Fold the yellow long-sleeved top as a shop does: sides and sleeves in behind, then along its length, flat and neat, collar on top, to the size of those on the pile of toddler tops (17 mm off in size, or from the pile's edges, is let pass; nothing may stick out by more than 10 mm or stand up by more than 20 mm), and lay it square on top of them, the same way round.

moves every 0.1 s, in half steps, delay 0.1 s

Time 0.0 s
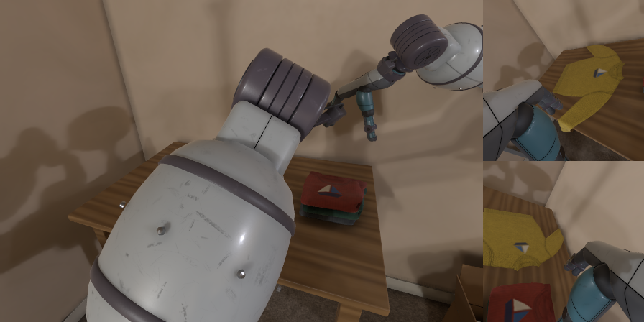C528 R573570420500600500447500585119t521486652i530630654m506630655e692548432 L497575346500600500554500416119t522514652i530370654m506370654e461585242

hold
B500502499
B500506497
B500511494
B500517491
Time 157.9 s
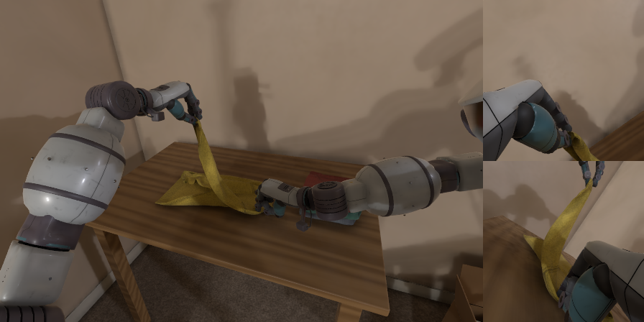C528 R508635415460584537439446557000t530555600i526560654m508554593e659582380 L463561436529580553463560430000t521450654i530432656m506437655e410599301

L542526579498494504500
Ri500496499 L541532576499494502500
L540534574497494501500
L537540570497494501500e538500548
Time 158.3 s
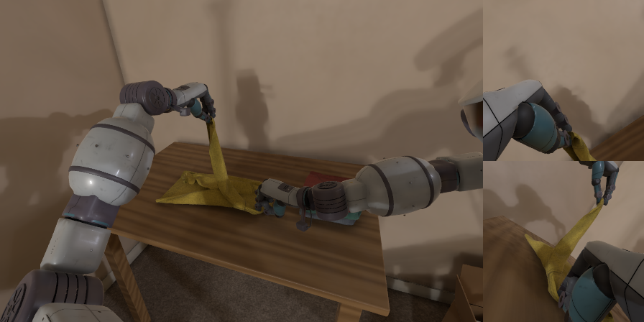C528 R508635415460584537439446557000t530555600i526559653m508554593e659582380 L471567452526581552465558427000t521450654i530432656m506437655e419599314

Ri501495498 L535540566499494502500
Ri500496498 L534548564499494502500
Ri501495498 L534556559496494503500
Ri500497499 L530560554496494503500
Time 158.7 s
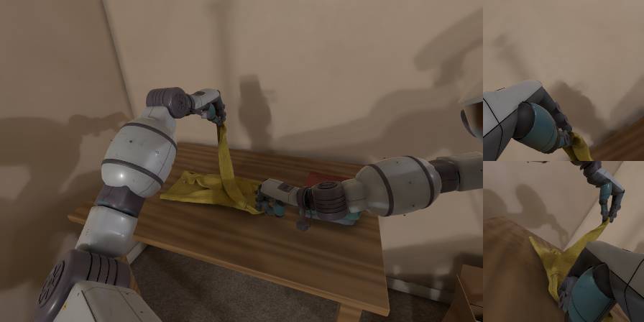C528 R508635415460584537439446557000t530555600i526558653m508554593e659582380 L478576465523583551467556424000t521450654i530432656m506437655e427600323

Ri501496499 L527556546499494502500
R500506500500500500500i500497499 L523550537
L516542529500496500500
Ri500498499 L510532519
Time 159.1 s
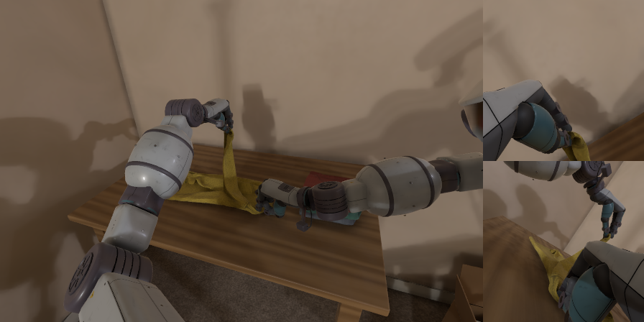C528 R508635415460584537439445557000t530554600i526558653m508554593e660582380 L483586474521583551469555423000t521450654i530432656m506437655e434603327

R499504502 L505522512
Ri500499499 L503510506
R499506502
Ri500500499
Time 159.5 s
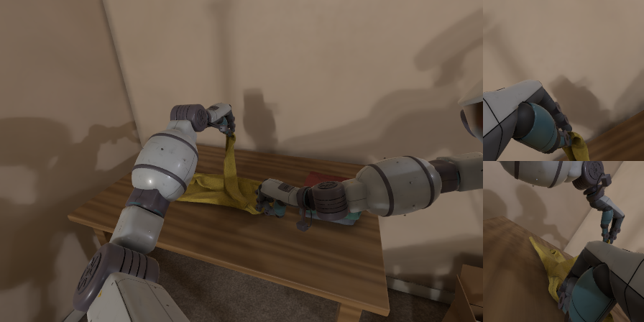C528 R508635415460584537439445557000t530553600i526558653m508554593e659582380 L484589475520583551469555422000t521450654i530432656m506437655e435604327

L500500500
Ri500501500
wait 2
Ri499502500
L504502500
Ri499503501 L512504499
L523508499499502502500
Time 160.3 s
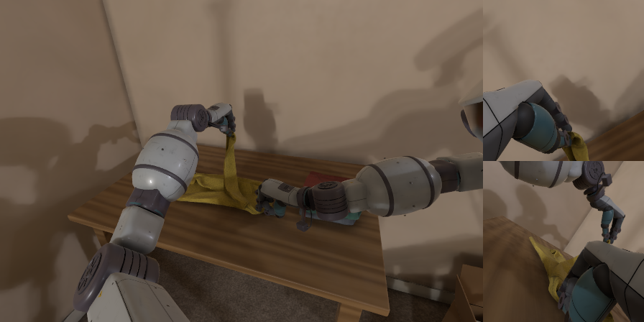C528 R508635415460584537439445557000t530553600i526559653m508554593e659582380 L485589475520583551470555422000t521450654i530432656m506437655e436604328

L530508498499504502500
Ri499500500 L539510496500506500500
L543512491498508499500
Ri500499500 L545512488498508499500
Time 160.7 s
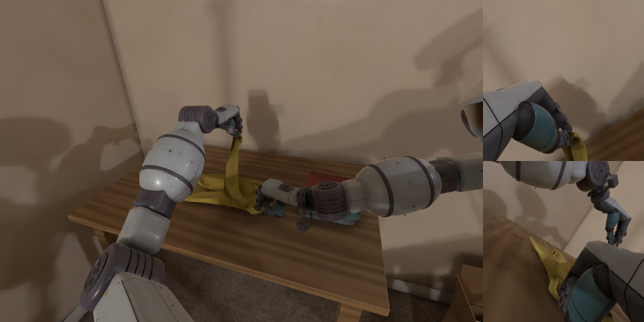C528 R508635415460584537439445557000t530554600i526561654m508554593e659582380 L493591474522584550466554423000t521450654i530432656m506437655e438606329

L546510486500508500500
L547512484500508500500
Ri500498499 L545510483500510500500
L543510480500510500500
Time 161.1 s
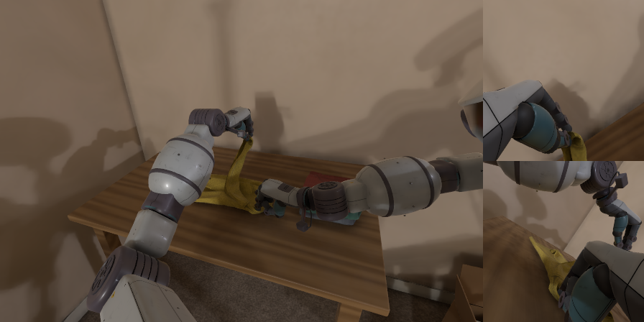C528 R508635415460584537439445557000t530555600i526561654m508554593e659582380 L503593470525584548461555426000t521450654i530432656m506437655e440608329

L542508477498510499500e499504497
Ri500497499 L541508474498512499500
Ri500495499 L537506472500512500500
L535506473500510500500
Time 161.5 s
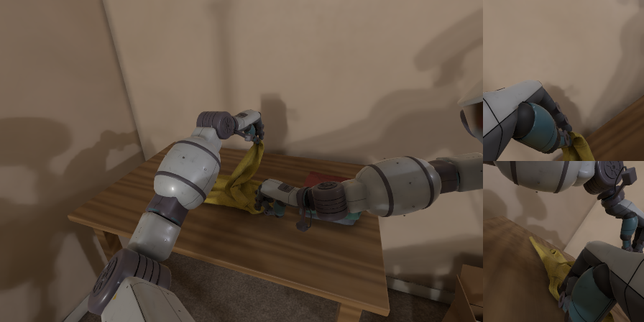C528 R508635415460584537439445557000t530555600i526561654m508554593e659582380 L512595464529584546455554429000t521450654i530432656m506437655e440610328

Ri500497498 L528504477498508499500
L518504483498506499500
L510504490500504500500
Ri500499499
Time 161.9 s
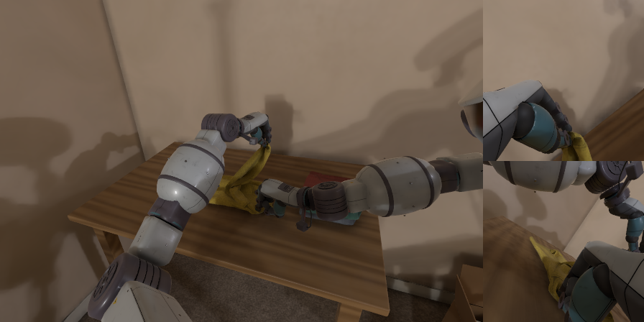C528 R508635415460584537439445557000t530554600i526560653m508554593e659582380 L517595460531584545452554431000t521450654i530432656m506437655e440611327

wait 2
Ri500500499
L502500501
hold
L502500501
L507500499500502500500
